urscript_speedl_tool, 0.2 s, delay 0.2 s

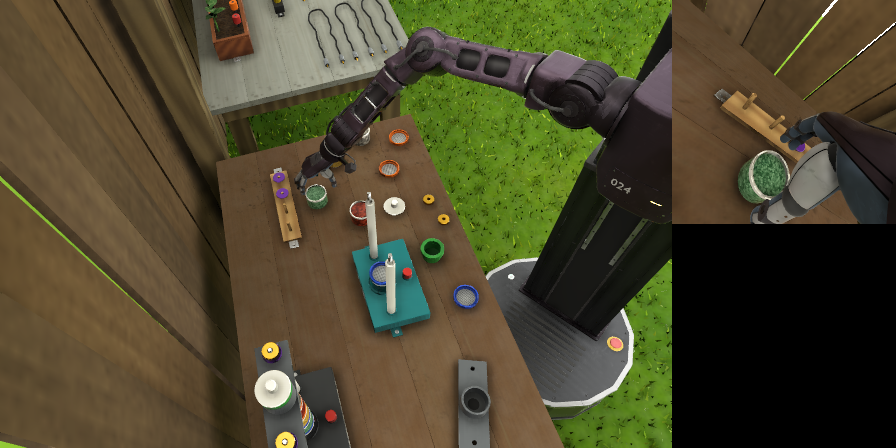R -155 1022 791, 0 100 0, -99 0 -13, 72, tips 12 -3 104, 20 82 105, 5 82 105, -9 34 56, -18 33 50. Base. Camera 1099, -9 83 55, 99 10 0

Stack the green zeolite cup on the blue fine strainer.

speedl(in_tool([0.000, 0.000, 0.000, 0.00, 0.00, 0.00]), a=5)
rq_move(25)
set_thumb([0.000, 0.000, 0.000])
set_index([0.000, 0.000, 0.000])
set_middle([0.000, 0.000, 0.000])
set_ring([0.000, 0.000, 0.000])
set_little([0.000, 0.000, 0.000])
set_base([0.000, 0.000, 0.00])
